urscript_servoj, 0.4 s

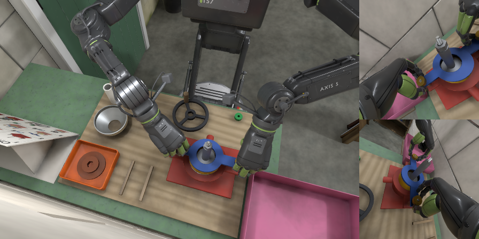R joints 74 29 -75 83 85 -59 -15, 552 -38 144, 1 1 -100, 43 90 1, 30, tips 14 26 124, 23 79 125, 6 63 126, -10 40 66, -21 39 59. L joints 93 43 -104 103 55 -60 68, 554 162 145, 0 0 -100, -100 9 0, 26, tips 15 -22 124, 24 -63 126, 6 -62 126, -10 -40 66, -22 -39 59. Torso joints 451. Base. Camera 778 65 787, -43 -15 -89, -27 96 -3
servoj([1.2996, 0.5102, -1.3093, 1.4469, 1.4803, -1.0216, -0.2670]) # right
rq_move(175) # right
set_thumb([0.014, 0.026, 0.124]) # right
set_index([0.023, 0.079, 0.125]) # right
set_middle([0.006, 0.063, 0.126]) # right
set_ring([-0.010, 0.040, 0.066]) # right
set_little([-0.021, 0.039, 0.059]) # right
servoj([1.6313, 0.7566, -1.8081, 1.8027, 0.9568, -1.0459, 1.1795]) # left
rq_move(187) # left
set_thumb([0.015, -0.022, 0.124]) # left
set_index([0.024, -0.063, 0.126]) # left
set_middle([0.006, -0.062, 0.126]) # left
set_ring([-0.010, -0.040, 0.066]) # left
set_little([-0.022, -0.039, 0.059]) # left
set_torso([0.451])
set_base([0.000, 0.000, 0.0000])

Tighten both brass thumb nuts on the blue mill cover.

servoj([1.2990, 0.5071, -1.3087, 1.4429, 1.4845, -1.0245, -0.2699]) # right
rq_move(243) # right
set_thumb([0.019, 0.058, 0.111]) # right
set_index([0.023, 0.061, 0.122]) # right
set_middle([0.005, 0.047, 0.118]) # right
set_ring([-0.010, 0.040, 0.063]) # right
set_little([-0.021, 0.039, 0.057]) # right
servoj([1.6302, 0.7572, -1.8086, 1.8029, 0.9583, -1.0455, 1.1782]) # left
rq_move(243) # left
set_thumb([0.018, -0.056, 0.112]) # left
set_index([0.021, -0.046, 0.120]) # left
set_middle([0.005, -0.047, 0.118]) # left
set_ring([-0.010, -0.040, 0.063]) # left
set_little([-0.021, -0.040, 0.057]) # left
